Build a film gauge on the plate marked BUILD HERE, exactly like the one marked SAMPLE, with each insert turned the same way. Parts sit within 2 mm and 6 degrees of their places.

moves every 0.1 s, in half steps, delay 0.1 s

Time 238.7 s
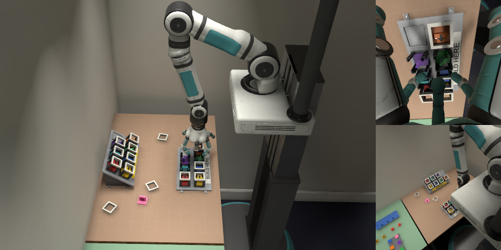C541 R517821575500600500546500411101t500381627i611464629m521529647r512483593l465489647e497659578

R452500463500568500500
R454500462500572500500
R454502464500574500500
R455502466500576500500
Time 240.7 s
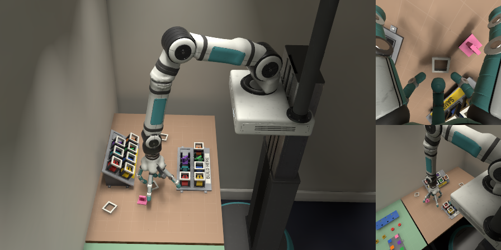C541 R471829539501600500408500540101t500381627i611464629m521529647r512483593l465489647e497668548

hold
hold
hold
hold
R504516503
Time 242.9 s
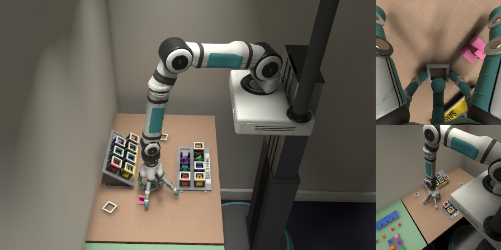C541 R470838538501600500411501545096t500381627i611464629m518523648r512483593l471490648e495677546

hold
hold
R501486502
R504472505
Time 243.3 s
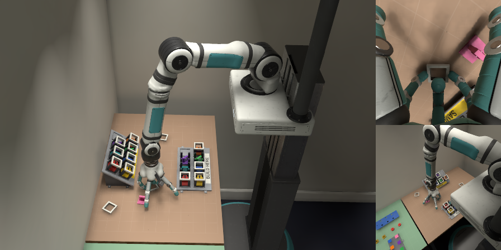C541 R470838538501600500411501545096t500381627i611464629m518523648r512483593l471490648e495677546

R526456519501504502500
R550446536501510502500
R575450556500518500500
R591460568499524498500
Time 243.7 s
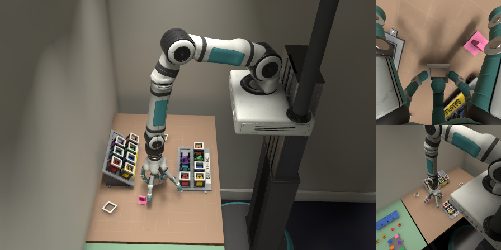C541 R474831540500600501412500547096t500381627i611464629m518523648r512483593l471490648e497667548

R599468571500528500500
R599472571500530500500
R600480573500530500500
R600488573500530500500
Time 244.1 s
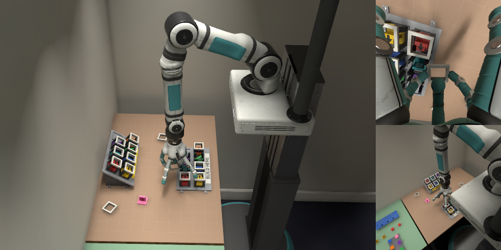C541 R496822556500600500424500565096t500381627i611464629m518523648r512483593l471490648e499658557

R594492569500526500500
R583494560502522499500
R562504544502514499500
R540514528500508500500
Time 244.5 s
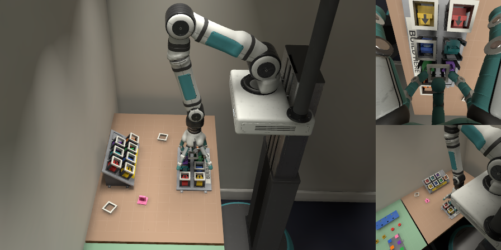C541 R516820571500600500439500579096t500381627i611464629m518523648r512483593l471490648e497658571

R520512515
hold
R502498499502500499500
R502498499
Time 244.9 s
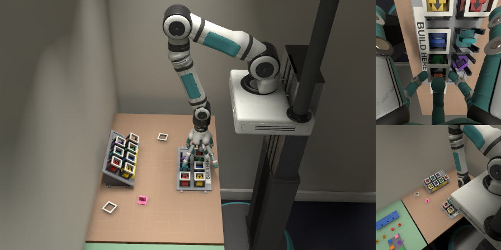C541 R521822575500600500442500581096t500381627i611464629m518523648r512483593l471490648e495662576

hold
hold
R501506502
R501512502
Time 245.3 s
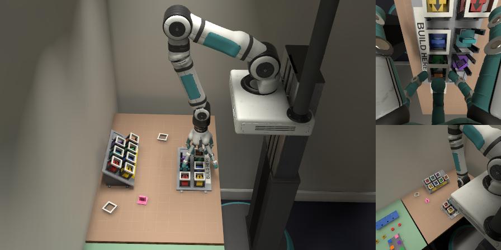C541 R521822575500600501442500581096t500381627i611464629m518523648r512483593l471490648e495661575

R503514501
R504512503
R501510502
R501508502
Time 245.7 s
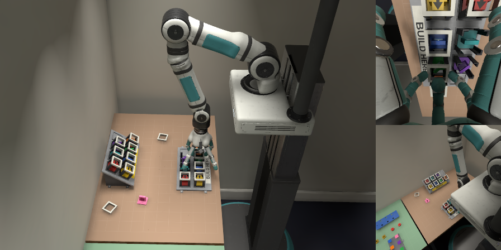C541 R521825575500600501442500581096t500381627i611464629m518523648r512483593l471490648e494665575

R503506501
R503502501
hold
Rm497496498l506503498
Rm495494497l509504496
R504500503m493492496l512505495
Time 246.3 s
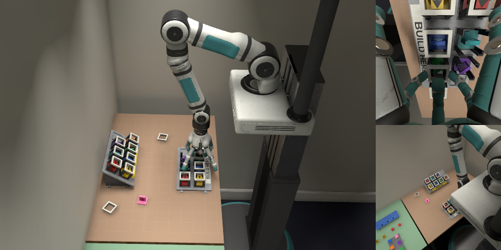C541 R521827575500600501442500581097t500381627i611464629m518524648r512483593l471490648e493666575

R503502505m491491495
Rl511506495
Rm489492495l511508495
R503498501
